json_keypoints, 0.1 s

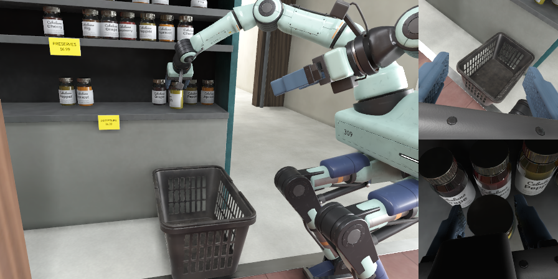R 436 -652 570, 4 -78 -62, -100 -5 0, 64. L 300 39 660, 49 -76 -44, -83 -56 5, 94. Camera 611 575 724, -25 -92 -30, -97 25 4
{"right": {"points": [432.1, -558.1, 644.6, 478.4, -649.8, 569.7, 394.5, -653.8, 569.9]}, "left": {"points": [242.2, 129.9, 713.0, 253.2, 7.3, 663.0, 347.6, 71.0, 657.5]}}

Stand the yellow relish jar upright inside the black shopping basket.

{"right": {"points": [431.9, -558.1, 645.6, 470.6, -650.2, 570.9, 402.4, -653.6, 570.9]}, "left": {"points": [242.2, 129.8, 712.9, 253.2, 7.2, 663.0, 347.6, 70.9, 657.5]}}
